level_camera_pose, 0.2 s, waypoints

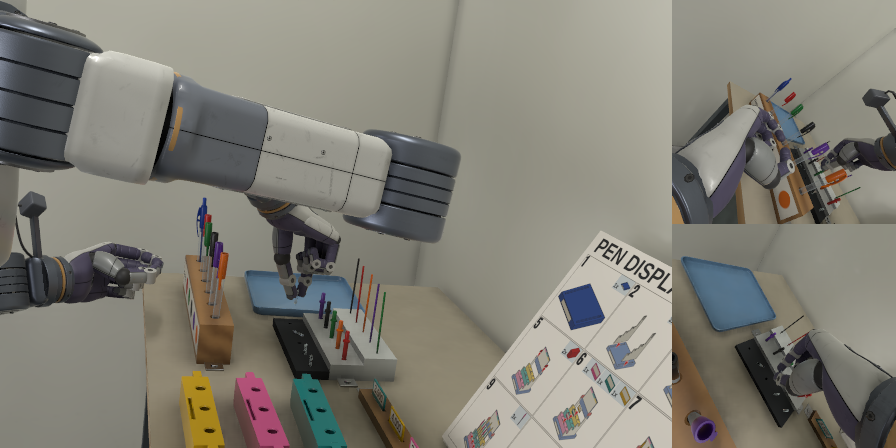R -5 375 1155, 5 100 -2, 73 -3 68, 0, tips 15 38 124, 16 55 126, 6 43 71, -10 40 63, -21 39 57. L -188 369 1143, 99 7 14, 14 0 -99, 3, tips 18 -34 106, 18 -61 108, 6 -43 74, -10 -40 66, -21 -40 59. Camera 1245, 3 23 97, 99 -13 0
R499594539505600498573497568000t500500500i500500500m500500500r500500500l500500500 L453592536599507514514500401003t500500500i500500500m500500500r500500500l500500500

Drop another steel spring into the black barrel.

R491583541505600498573498568000t500501500i500499500 Li499500500m500500499
